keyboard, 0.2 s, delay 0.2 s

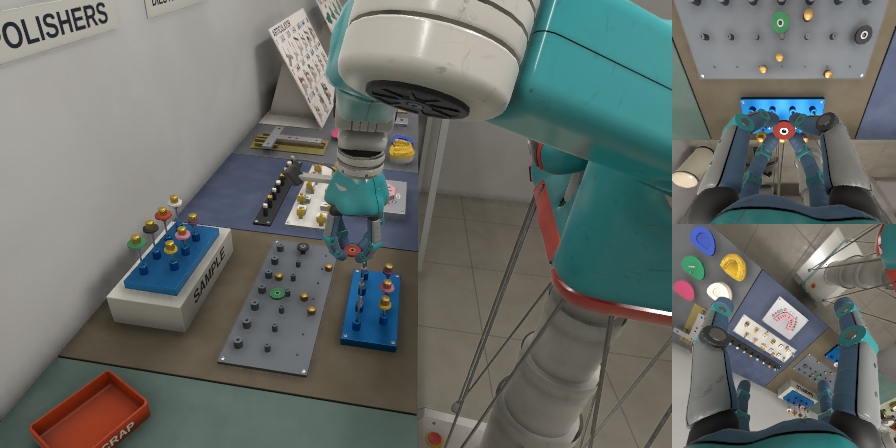R 175 159 884, 0 100 0, -26 0 -97, 126, tips 0 -73 123, 72 0 123, 0 72 123, -72 0 123. L 39 380 518, -1 100 0, -59 -1 81, 21, tips 0 17 123, 17 0 123, 0 -17 123, -17 0 123. Camera 1341, 2 55 84, 100 -4 0

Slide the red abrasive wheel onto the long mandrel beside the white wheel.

L> d3 f2 w2 x15
